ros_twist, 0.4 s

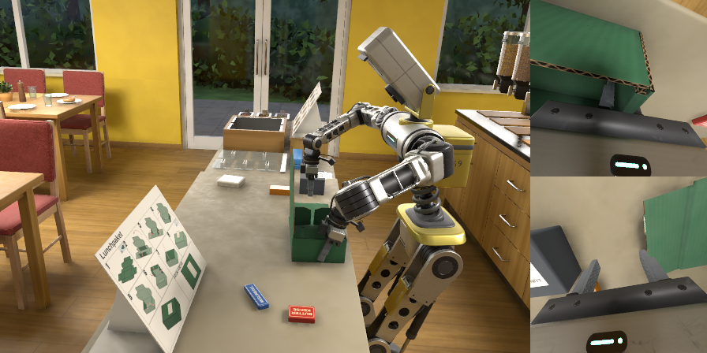R 316 -359 63, 0 0 -100, 4 100 0, 70. L 326 115 23, 33 -1 -94, 1 100 0, 14. Base. Camera 540 1403 762, -2 -94 -34, -100 1 3

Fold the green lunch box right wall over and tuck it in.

right_twist: {linear: {x: 0.002, y: 0.005, z: -0.053}, angular: {x: -0.01, y: 0.00, z: 0.00}}
right_gripper: {position: 0.070}
left_twist: {linear: {x: 0.000, y: 0.000, z: 0.000}, angular: {x: 0.00, y: 0.00, z: 0.00}}
left_gripper: {position: 0.014}
cmd_vel: {linear: {x: 0.000, y: 0.000}, angular: {z: 0.000}}
